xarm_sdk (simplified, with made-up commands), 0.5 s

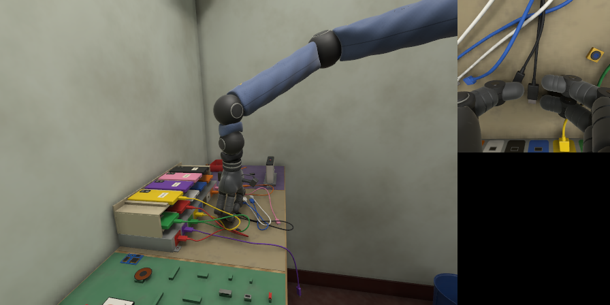R 848 -109 813, 10 -11 -99, -3 99 -11, 21, tips 0 -25 162, 15 19 160, -15 19 160. Base. Camera 495 499 1200, 49 -84 -23, -87 -49 -5
arm.set_servo_cartesian([847.7, -109.5, 812.8, -173.6, 5.6, -177.6])
arm.set_gripper_position(119)
arm.move_thumb(0.0, -24.6, 161.9)
arm.move_index(15.2, 19.1, 159.9)
arm.move_middle(-15.2, 19.5, 160.0)
base.move(0.0, 0.0, 0.0)

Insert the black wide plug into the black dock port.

arm.set_servo_cartesian([847.2, -110.1, 804.3, -173.5, 5.5, -177.6])
arm.set_gripper_position(105)
arm.move_thumb(0.0, -21.6, 159.4)
arm.move_index(15.2, 19.4, 160.0)
arm.move_middle(-15.2, 19.4, 160.1)
